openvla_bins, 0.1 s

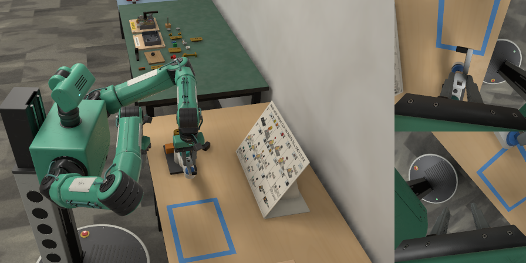R -223 116 1657, 1 80 60, 94 20 -28, 46. L -31 116 1729, 0 79 62, -98 13 -16, 25. Base. Camera 1325, -1 -80 -60

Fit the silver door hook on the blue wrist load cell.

128 128 128 128 128 128 106 129 130 129 129 128 128 0 128 128 128
